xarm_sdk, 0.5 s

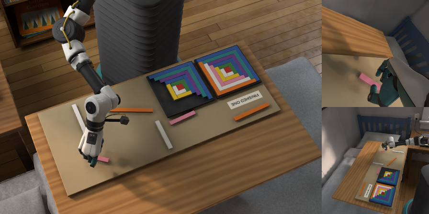R 372 -705 31, 0 0 -100, 43 -90 0, 13, tips 18 28 107, 17 67 108, 6 43 74, -10 41 66, -22 39 59. Base. Camera 936 -1134 1563, -29 42 -86, 78 63 4
arm.set_servo_cartesian([371.8, -705.2, 31.4, -179.9, 0.1, 25.8])
arm.set_gripper_position(113)
arm.move_thumb(17.7, 27.5, 106.6)
arm.move_index(17.2, 67.0, 107.8)
arm.move_middle(6.2, 43.5, 74.1)
arm.move_ring(-10.0, 40.5, 65.9)
arm.move_little(-21.6, 39.2, 59.0)
base.move(0.0, 0.0, 0.0)

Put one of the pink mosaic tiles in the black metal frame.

arm.set_servo_cartesian([371.8, -705.7, 17.0, -179.9, 0.1, 25.7])
arm.move_thumb(17.6, 27.2, 106.8)
arm.move_index(16.8, 67.4, 107.6)
arm.move_middle(6.2, 43.7, 73.8)
arm.move_ring(-10.0, 40.5, 65.2)
arm.move_little(-21.3, 39.3, 59.1)
base.move(0.0, 0.1, 0.0)
